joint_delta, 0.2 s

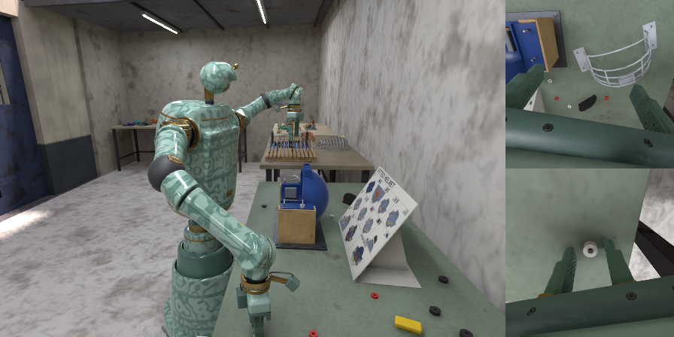R joints 85 62 -111 63 -98 67 -49, 483 -538 779, 1 0 -100, 49 -87 1, 36. L joints 161 72 -132 125 154 -118 88, 354 338 1115, 0 0 -100, 0 100 0, 110. Torso joints 308. Base. Camera 689 -1061 1327, -36 90 -26, 93 37 -2

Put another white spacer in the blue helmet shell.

R493496502493503493500500 B500500500
